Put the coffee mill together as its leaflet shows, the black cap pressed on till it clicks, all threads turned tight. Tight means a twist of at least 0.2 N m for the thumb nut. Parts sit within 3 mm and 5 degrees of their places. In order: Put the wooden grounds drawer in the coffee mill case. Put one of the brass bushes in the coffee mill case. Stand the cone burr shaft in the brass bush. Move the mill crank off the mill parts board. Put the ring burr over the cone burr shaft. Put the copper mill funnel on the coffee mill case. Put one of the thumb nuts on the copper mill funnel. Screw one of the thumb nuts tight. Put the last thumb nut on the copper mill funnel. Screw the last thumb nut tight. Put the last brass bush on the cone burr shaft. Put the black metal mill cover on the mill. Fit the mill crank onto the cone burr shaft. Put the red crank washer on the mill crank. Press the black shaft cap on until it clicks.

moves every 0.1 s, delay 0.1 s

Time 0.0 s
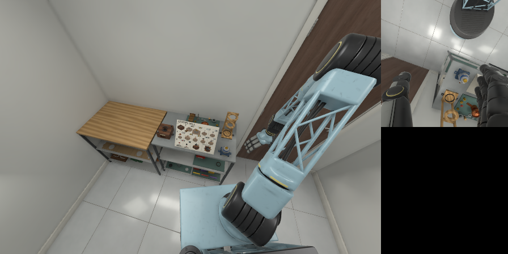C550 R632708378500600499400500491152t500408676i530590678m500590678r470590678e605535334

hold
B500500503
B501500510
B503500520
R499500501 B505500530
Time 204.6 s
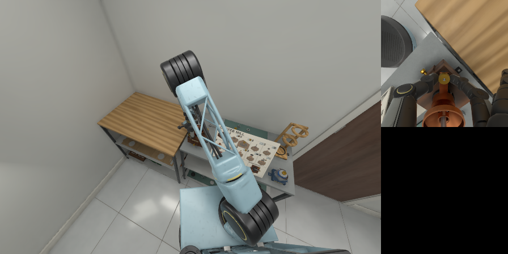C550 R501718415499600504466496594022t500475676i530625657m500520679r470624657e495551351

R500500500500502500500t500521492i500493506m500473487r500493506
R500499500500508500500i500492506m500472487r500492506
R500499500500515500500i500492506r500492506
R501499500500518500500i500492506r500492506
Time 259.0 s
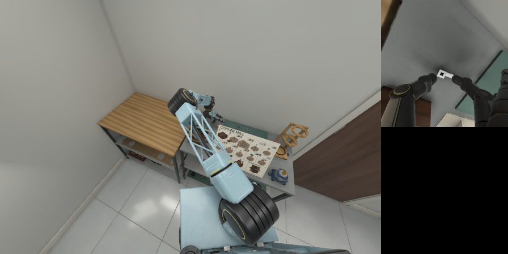C550 R548732461516599500598484506034t500470676i530624657m500528678r470624657e491602374

R501501500500521500500
R501500501500514500500
R500500500500507500500
hold
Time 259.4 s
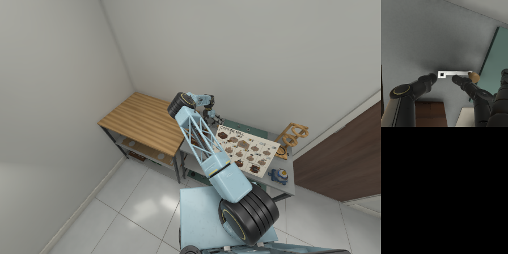C550 R548732461516599495595483474034t500470676i530624657m500528678r470624657e491607375

hold
R500500500500500500500
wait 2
R500503500
R500506500
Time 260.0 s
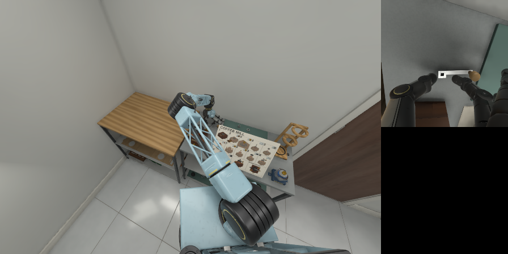C550 R548732461516599495595483472034t500470676i530624657m500528678r470624657e491607375

R499511500
R499513500
R499511500
R500506500
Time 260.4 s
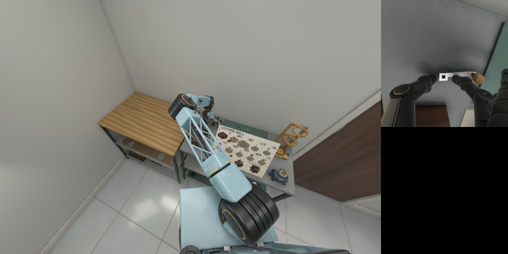C550 R548736461516599495595483472034t500470676i530624657m500528678r470624657e491610375

hold
R500501500
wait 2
Rt500502500m500499500
Rt500505500m500495500
Rt500508500m500492500
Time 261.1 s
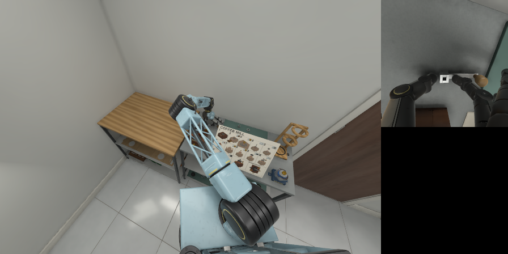C550 R548738461516599495595484472033t500471676i530624657m500528678r470624657e492611376

Rt500505500m500495500
Rt500505500m500495500
Rt500501500m500499500
Rt500507497i500497503m500488496r500497503
Rt500514494i500493506m500477490r500494505
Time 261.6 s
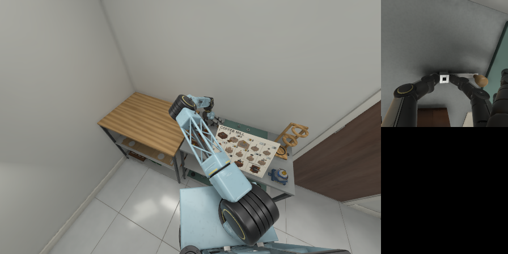C550 R548738461516599495595483472020t500477676i530624657m500521678r470624657e492611376

Rt500519492m500472487r500493506
Rt500517493i500492506m500475489r500492506
Rt500518493i500492506m500475489r500492506
Ri500492506r500492506
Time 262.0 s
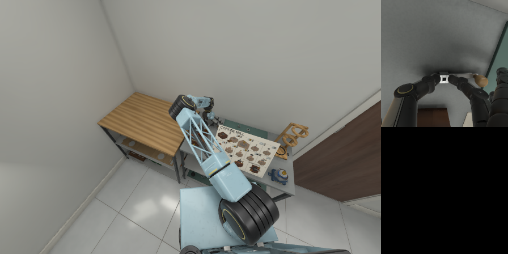C550 R548738461516599495595483472016t500479675i530617663m500518677r470618663e491611376

Rt500517493i500492505r500492505
R501499500i500492505r500492505
R501498500i500492505r500492505
R500496500i500492505r500492505
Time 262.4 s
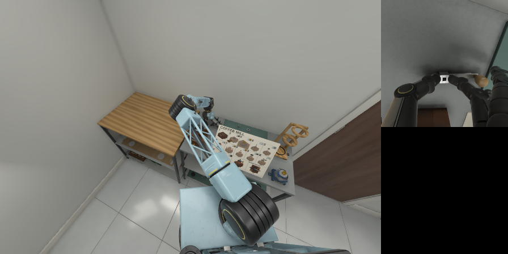C550 R548738461516599495595483472016t500479675i530607670m500518677r470608669e492611376

R500494500i500493504r500492504
R500492500
R500493499t500516494m500475489r500496502
R500495499r500496502
